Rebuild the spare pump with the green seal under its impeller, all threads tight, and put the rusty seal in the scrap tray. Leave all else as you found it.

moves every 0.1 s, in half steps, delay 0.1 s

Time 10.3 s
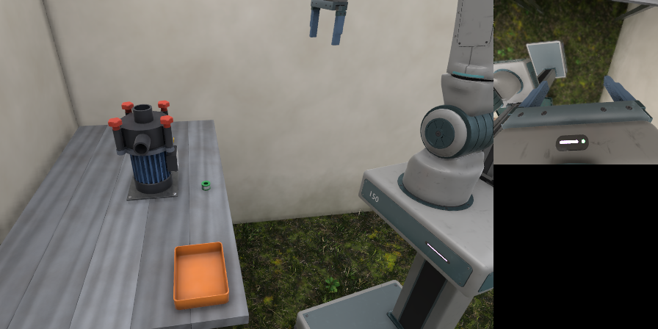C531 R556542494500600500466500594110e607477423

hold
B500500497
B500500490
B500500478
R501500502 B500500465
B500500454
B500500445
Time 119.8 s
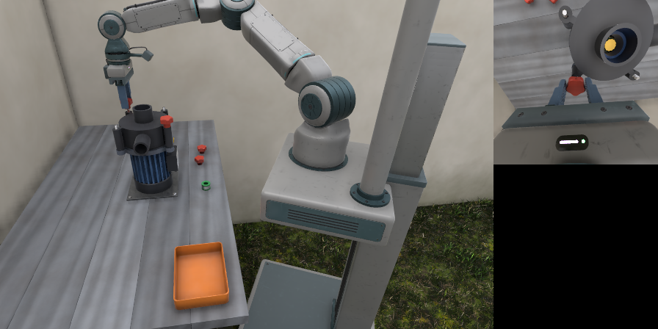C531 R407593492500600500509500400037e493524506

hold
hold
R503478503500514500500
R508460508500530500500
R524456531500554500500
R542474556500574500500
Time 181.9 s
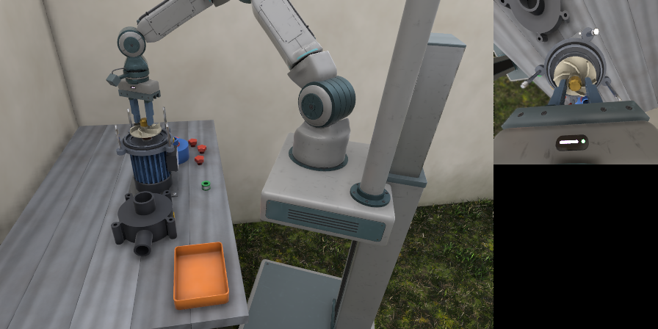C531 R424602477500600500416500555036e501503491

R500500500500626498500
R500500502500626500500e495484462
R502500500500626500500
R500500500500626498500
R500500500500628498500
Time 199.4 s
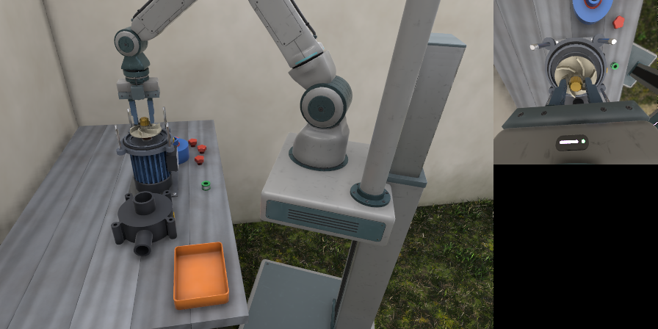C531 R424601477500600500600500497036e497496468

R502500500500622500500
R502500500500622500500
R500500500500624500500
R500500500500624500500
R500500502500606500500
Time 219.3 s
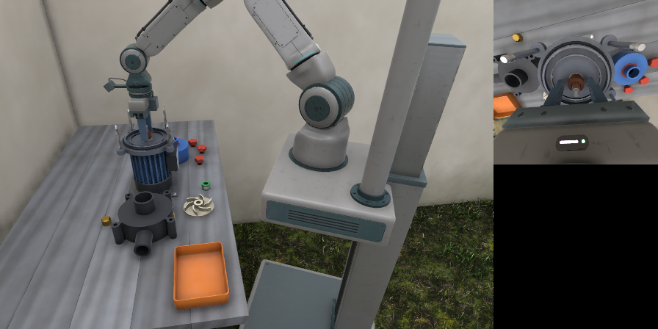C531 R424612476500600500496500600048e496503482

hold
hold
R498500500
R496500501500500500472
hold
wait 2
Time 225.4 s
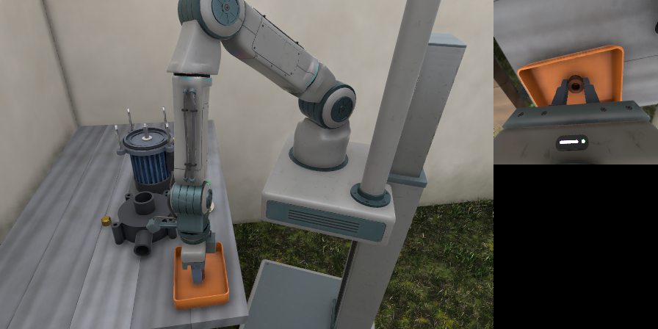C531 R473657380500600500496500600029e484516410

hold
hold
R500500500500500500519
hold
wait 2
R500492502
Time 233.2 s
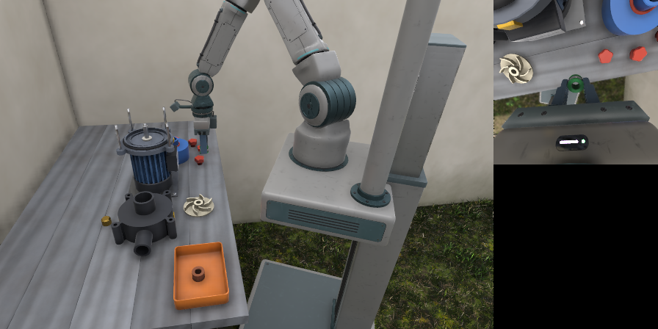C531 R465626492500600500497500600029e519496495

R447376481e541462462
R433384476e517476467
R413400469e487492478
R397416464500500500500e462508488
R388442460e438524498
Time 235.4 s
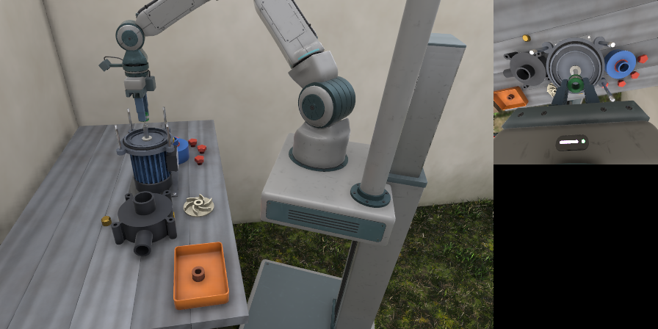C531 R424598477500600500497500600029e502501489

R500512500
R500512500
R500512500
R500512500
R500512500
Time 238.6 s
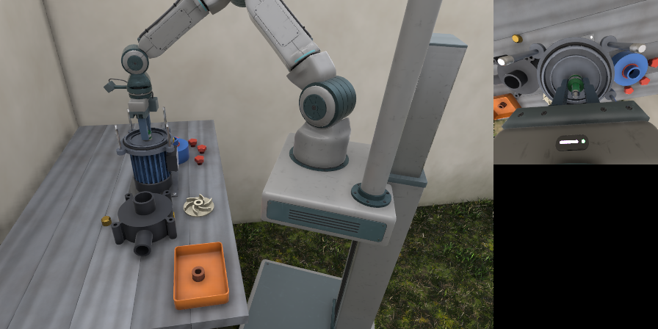C531 R424613477499600500497500600029e497507492

hold
hold
R500500500
R500494500
R500476500
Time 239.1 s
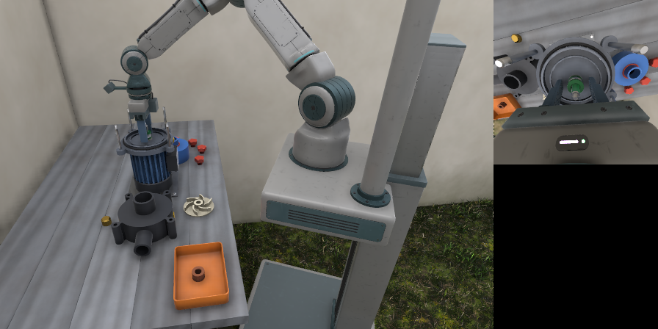C531 R424613477500600500497500600051e496507492

R500452500500500500540
R505422497500500500540
R516406490500498500530
R539402473
R563414455500500500500e572438465
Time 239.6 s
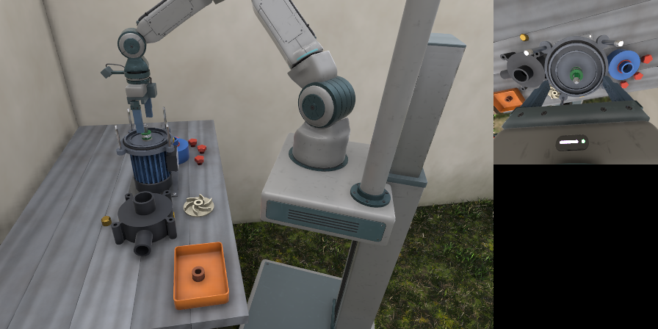C531 R426597475500600500496500600110e506498487

R588444437
R602478427
R605516423
R600548426
R585582440
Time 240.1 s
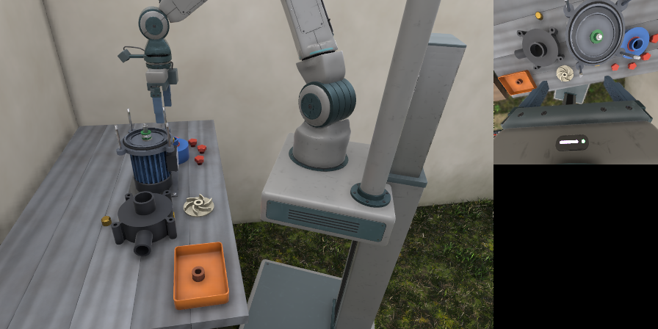C531 R449590458499600500497500600110e523484474

R569604451
R551622462e442528513
R536628471e417542515
R524632480e400552504
R517630486e394556485
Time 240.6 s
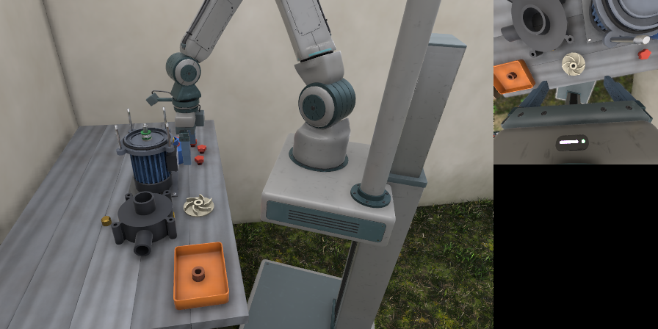C531 R463618448500600500497500600110e507491474

R512618491
R507600496
R506578499
R502558500500500500500
R500530500
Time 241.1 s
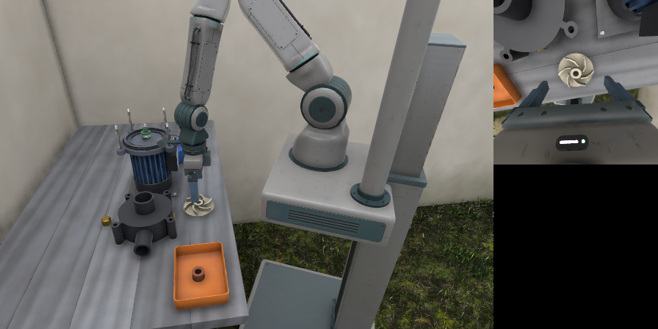C531 R465644447500600500496500600110e487504466

hold
R500500500
hold
hold
hold
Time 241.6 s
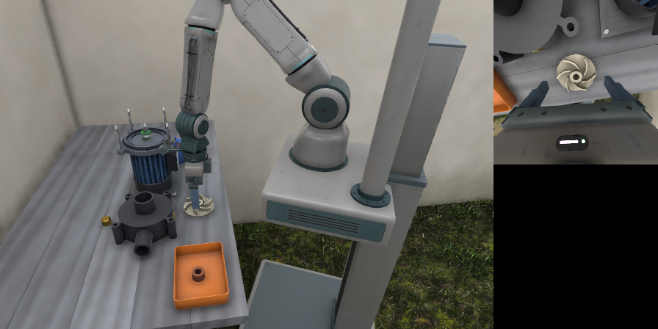C531 R465647447500600500496500600110e486505465

R500516502
R500532502
R500544500
R500542500
R502536500
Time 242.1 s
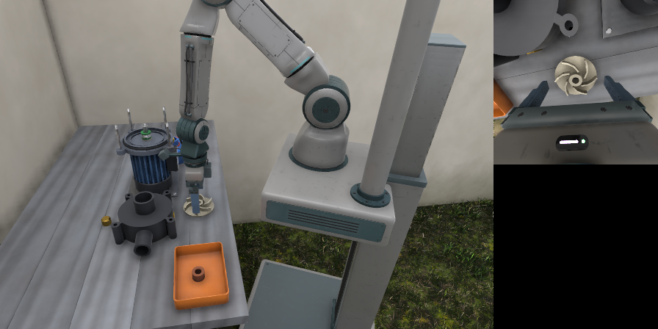C531 R465653447500600500496500600110e480510458

R500528500
hold
hold
R500500502
hold
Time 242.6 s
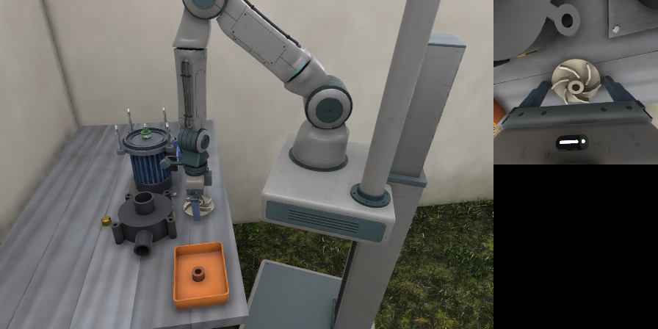C531 R465658447500600500496500600110e477512453

hold
hold
R500500500500500500473
hold
hold
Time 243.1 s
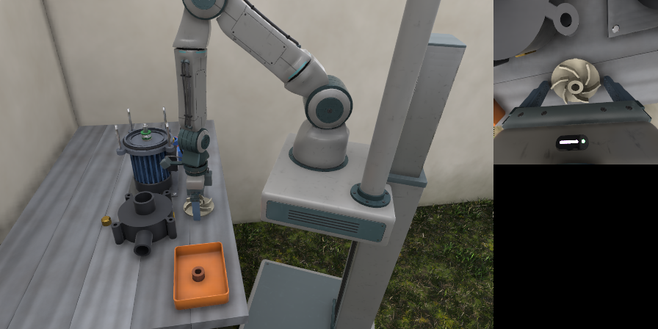C531 R465658447500600500496500600092e477512453

hold
R500496500
R500474500
R500448500
R498416502
R497394503
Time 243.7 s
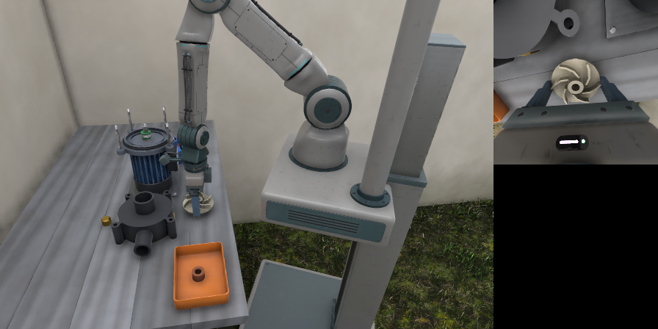C531 R465651447500600500497500600092e485506463

R495376503e604430579
R493366506e614432558
R490362509e617434535
R484360512e611440511
R475362516e601450495
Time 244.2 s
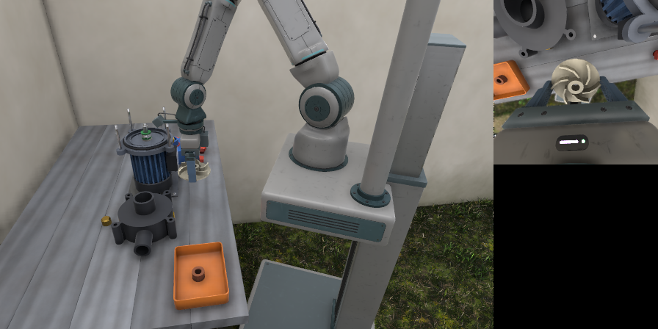C531 R463619448500600500497500600092e512489475

R466368522500500500500e585462487
R454382533e557478491
R438400543
R421436557
R406472567
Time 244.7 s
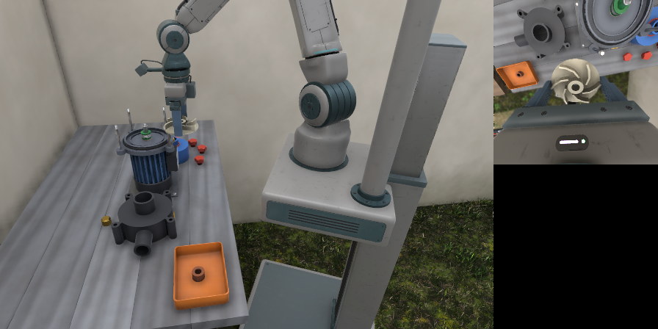C531 R453589456500600500496500600092e524484475

R396500575
R396512575
R408522566e432558553
R426530552
R450536534
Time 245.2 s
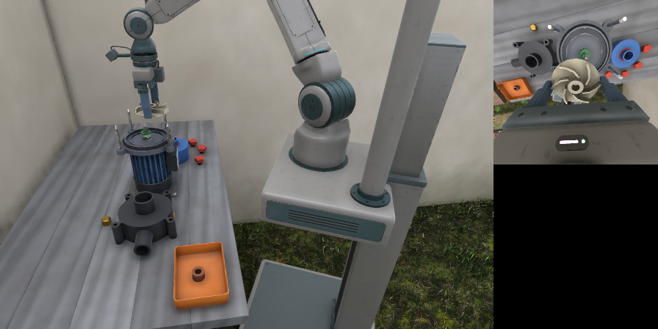C531 R429590473501600500496500600092e507498488

R473534518
R489522507
hold
hold
hold
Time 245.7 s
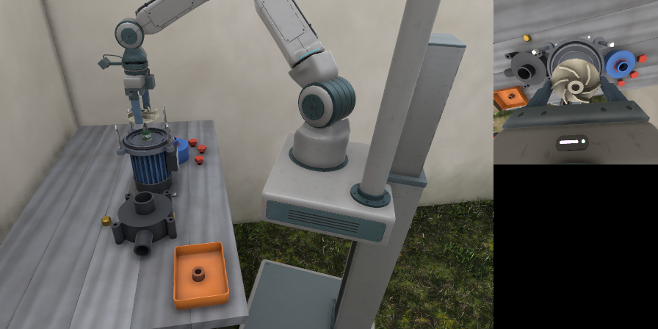C531 R424596477500600500497500600092e503501490

R502502500
R502506500
R500510502
R500512500
R500512500
R502512500
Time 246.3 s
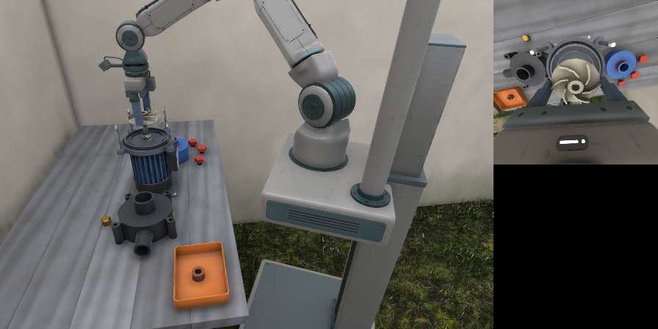C531 R424598477500600500497500600092e502502490

R502512500
R500512500
R500512500
R500512500
R500512500
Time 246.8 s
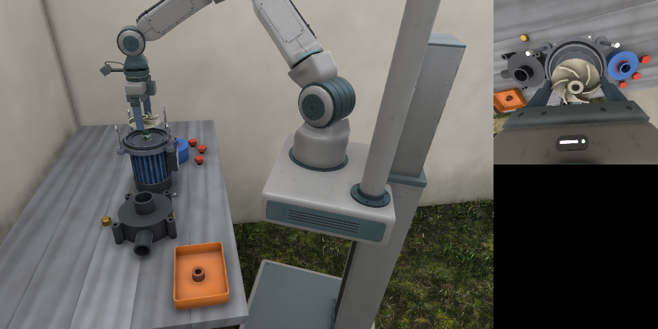C531 R424601477500600500496500600092e501503490

R500510500
R500512500
R502512500
R500512500
R500510500
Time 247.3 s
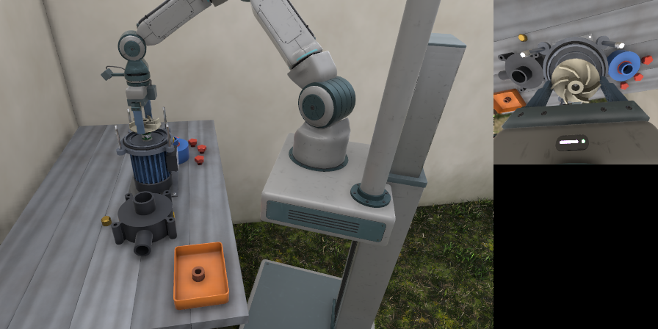C531 R424604477500600500496500600092e500504491

R500512500
R500512500
R500512500
R500510500
R500508500
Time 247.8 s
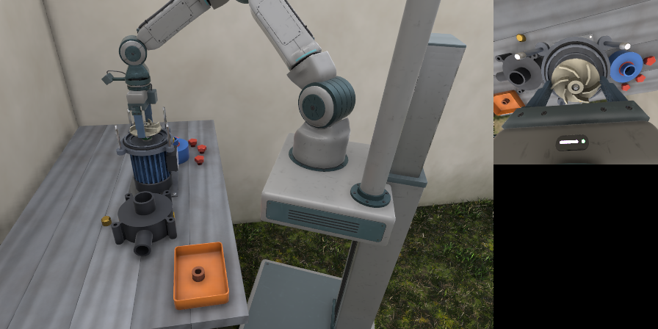C531 R424608477500600500497500600092e499505491

R500504500
hold
hold
R500500500
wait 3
R500500500500500500518
hold
hold
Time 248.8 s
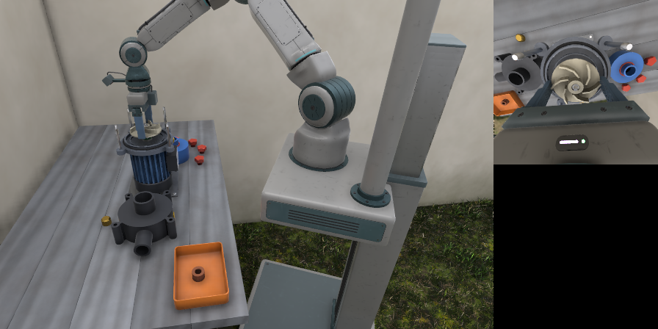C531 R424608477500600500497500600106e499505491

hold
R500492500
R500474500
R499452496500498500460
R493434485500496500460
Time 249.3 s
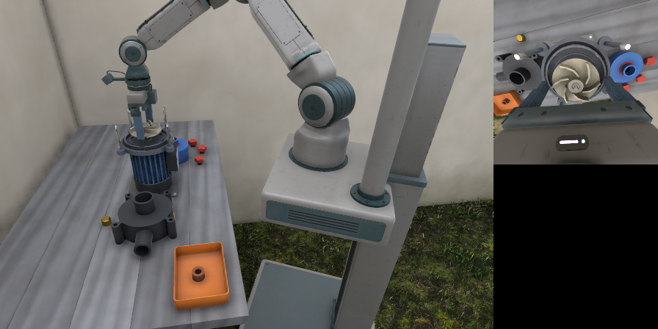C531 R424605476500600500496500600109e500503490

R481432461500492500460
R465442426500488500472
R454460396500486500500e460510462
R446476379500484500500
R444494380500484500500
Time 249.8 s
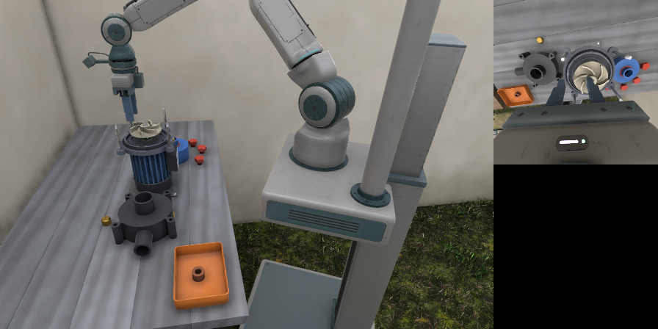C531 R416591460500600500487500599042e495503482

R447512385500486500500
R452540398500486500500
R460574415498484500500
R469606435498484500500e437568475
R479626453500484502500e443572484
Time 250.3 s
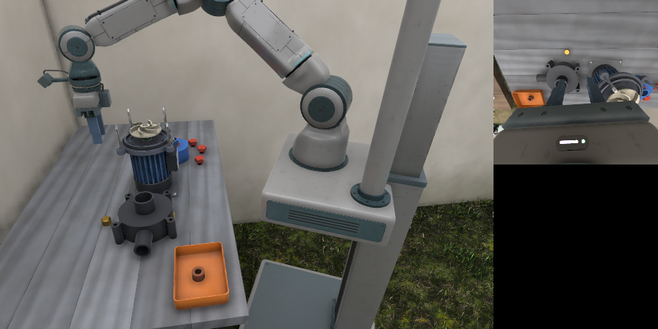C531 R404600434500600500474500597042e478516470

R487632468500484502500
R491634477500484500500
R495628487498486500500
R496614493498488502500
R499594496498488502500
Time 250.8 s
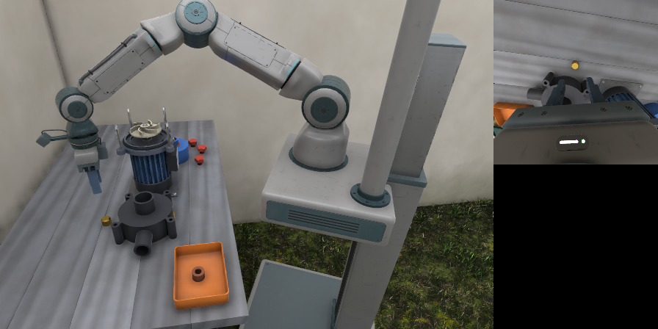C531 R401633428500600500462500592042e467534467

R500572498500490500500e480550501
R500552500
R500524502
hold
R500498500
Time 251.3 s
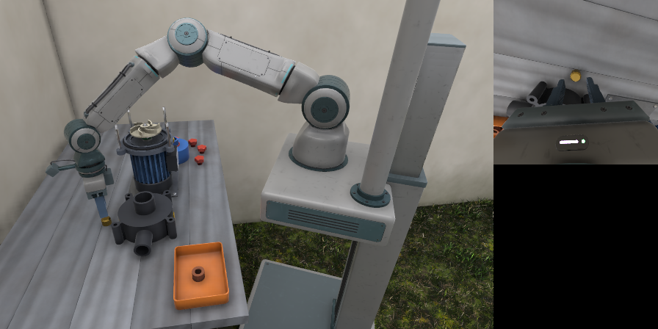C531 R401647427500600500457500590042e464541467

hold
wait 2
R500514500
R500530500
R500542500
R500540500
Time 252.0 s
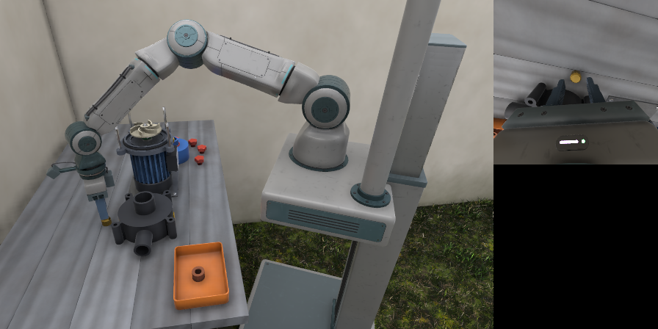C531 R401651427500600500457500590042e463544466

R502532500
R500524500
R500512502
hold
hold
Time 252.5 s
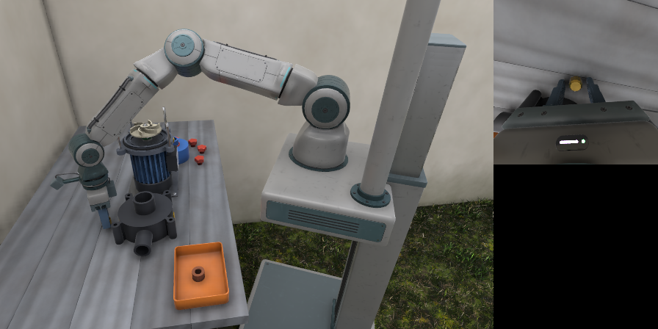C531 R401657427500600500457500590042e462547466

R500500500
hold
hold
R500500500500500500473
hold
hold
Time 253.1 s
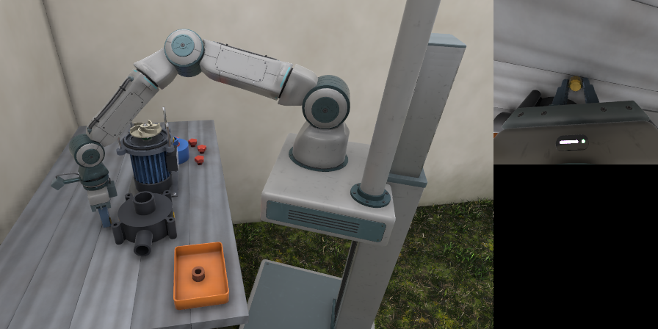C531 R401657427500600500457500590025e462547466

hold
R500488500500494500500
R500466500500486500500
R500436502500466502500
R500412502500438502500
R503392505500414500500e525454537
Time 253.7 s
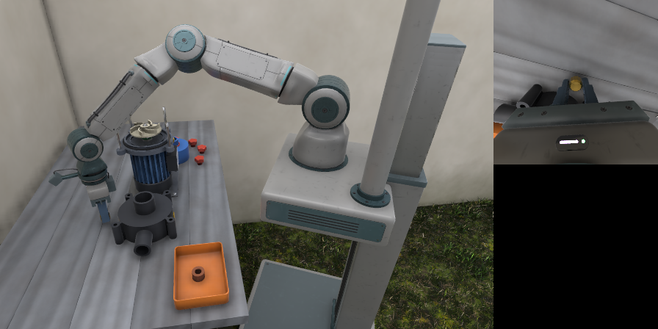C531 R401649428499600500443500582025e464541468

R504378509500398500500e529456545
R506370517500390500500
R509370521500388500500
R513372528500388500500
R517378539500386500500e540460548
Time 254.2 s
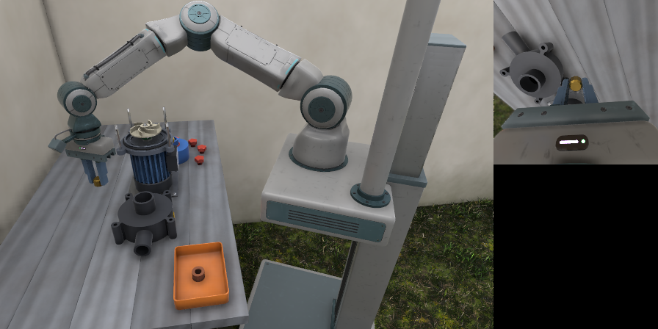C531 R403618431500600500400500506025e473529479

R525384554500386500500e546466557
R531396571500386500500e552470564
R540418587500388500500e558476573
R546442602500388500500e564488584
R550468612500390500500e566502590
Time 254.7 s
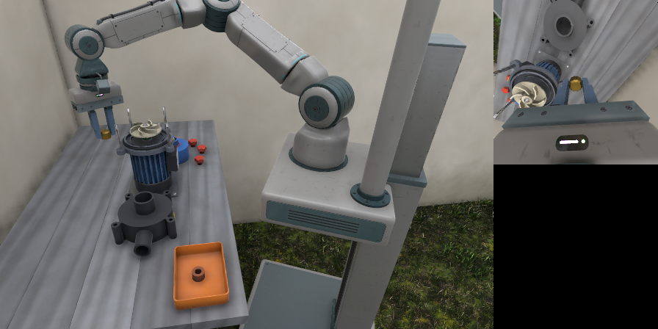C531 R411593448500600500440500420025e487522496

R550490612500392500500e565514588
R548506600500402500500e559520579
R540514585502418500500e550526565
R529520563502436500500
R517526539500452500500
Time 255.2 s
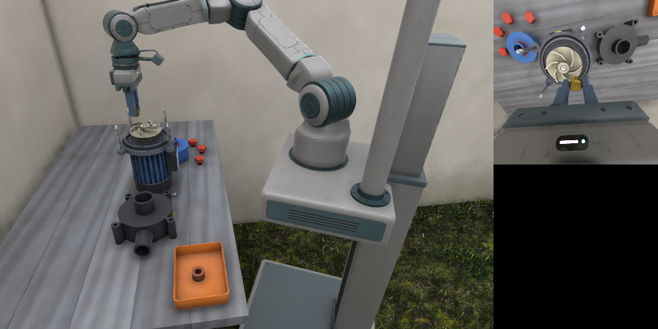C531 R422592473500600500518500402025e500527514

R509522521500470500500
R504512507500486500500
hold
hold
hold
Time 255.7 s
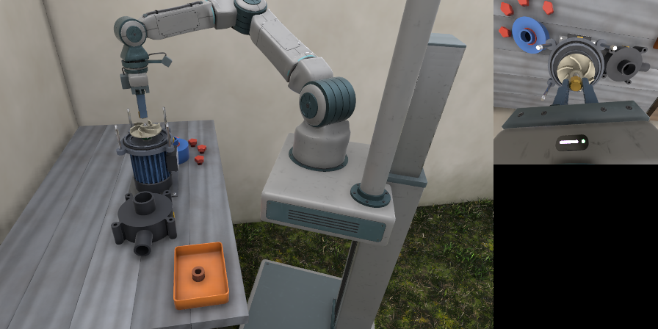C531 R424595476500600500537500407025e502529517

hold
R500506500
R500514500
R500520500
R500520500
R500518500
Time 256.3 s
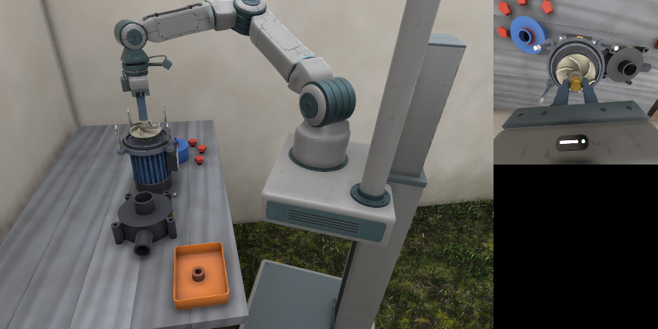C531 R424598476500600500536500407025e501530517

R500516500
R500510500
hold
hold
R500504500
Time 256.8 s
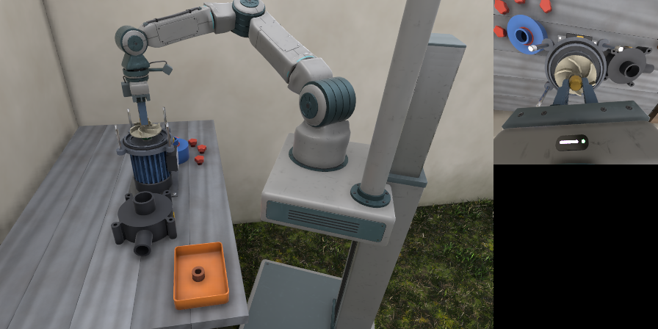C531 R424601476500600500536500407025e501531517

R500506500
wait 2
R500506500500548500500e501492496
R500506500500596500500
R500506500500624500500
R500506500500626500500e503464479
R500506500500626498500
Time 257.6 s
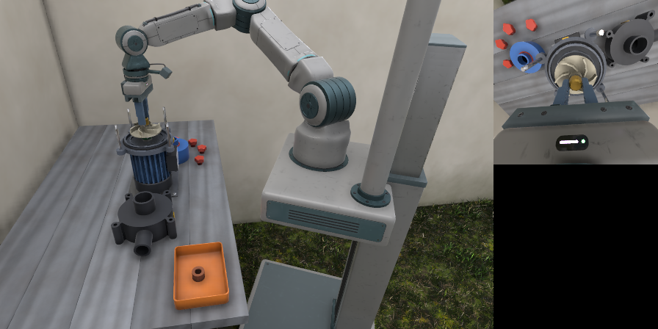C531 R424601476500600500474500403025e501525514

R500506500500626498500
R500506498500628498500e502464471
R500506498500628500500
R500506498500626498500
R500508498500626498500e498466466
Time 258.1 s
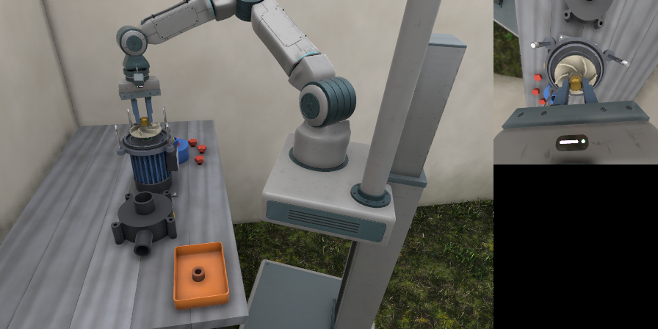C531 R424601477500600500402500478025e502515506

R500508498500626500500e499468467
R500508498500628500500
R498508498498628498500
R498508498498628498500
R498508498500626500500e495476460
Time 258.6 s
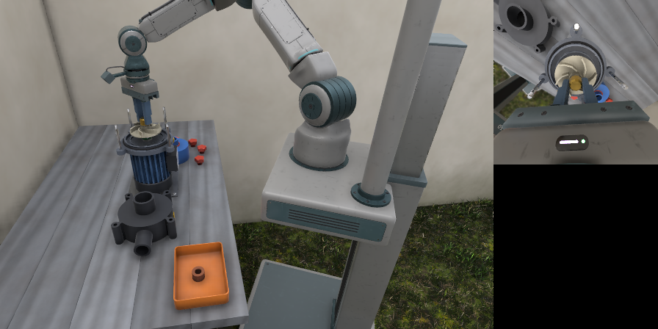C531 R424601477500600500435500576025e502506496

R498508498500626500500
R498508498500626500500
R498508498500628498500
R498508500500628498500e492484463
R498508500500626500500e492486465
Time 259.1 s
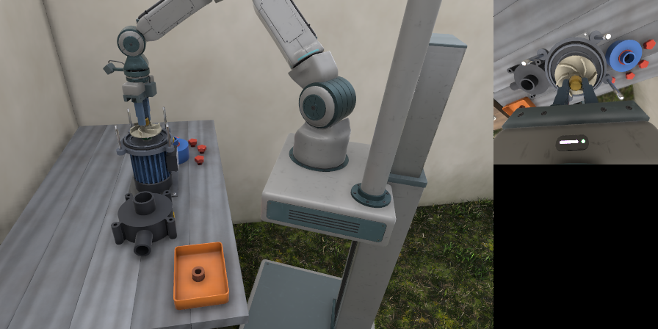C531 R424601476500600500538500593025e501501486

R498508500500626500500e492488463
R498508500500626500500e491488461
R498508500500628500500e491490461
R498508502500628500500e490492463
R500508502500628500500
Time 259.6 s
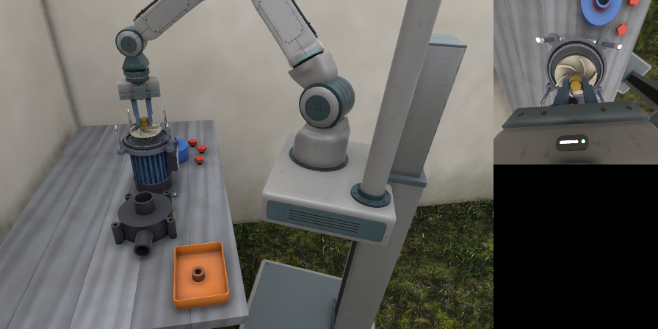C531 R424601476500600500600500510025e499497476

R500510502500626500500
R500510502500626498500
R500510502500628498500
R500510502500628498500e491498469
R502510502500620498500e492500473
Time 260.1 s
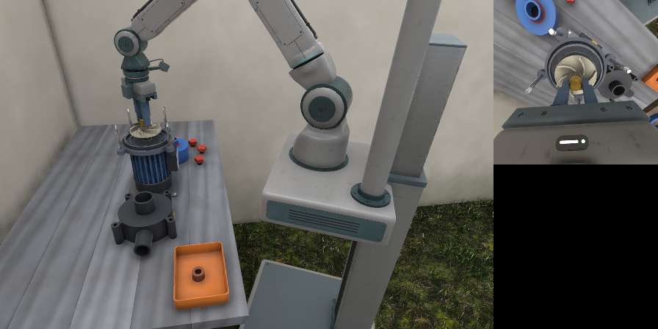C531 R423601476500600500555500416025e497496467

R502510502500578498500e494502483
R502510502500534498500e494502493
Re496502501
hold
hold
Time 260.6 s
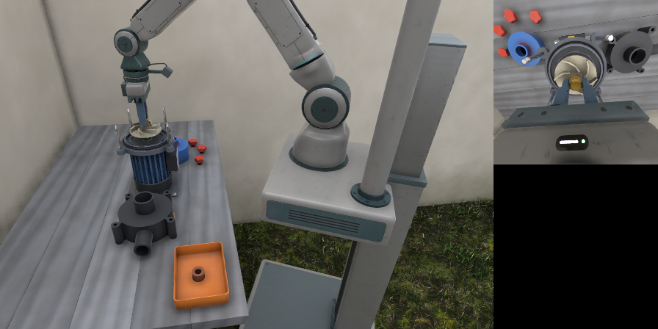C531 R423601476500600500512500401025e497495465

R500500500500500500500
hold
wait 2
R500500500500500500511
hold
hold
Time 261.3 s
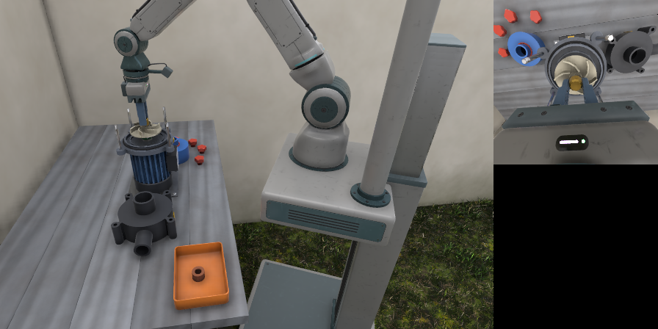C531 R423601476500600500512500401036e497495464

hold
R500502502500482500500
R502506502500436498500
R502508502500394498500
R500504500500374500500
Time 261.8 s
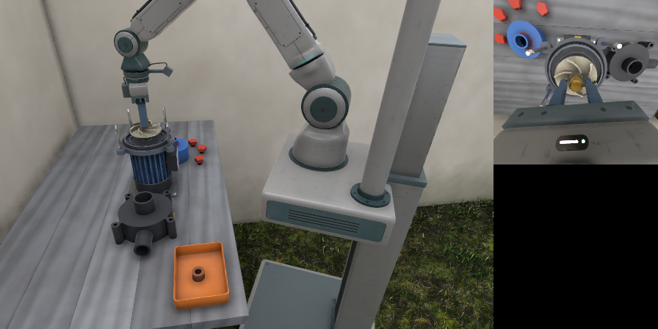C531 R424602477501600500548500413036e497496467

R500500500500370502500e509504539
R500498500500370502500
R500498500498370500500
R500500498500370498500
R500500498500370500500e507512541
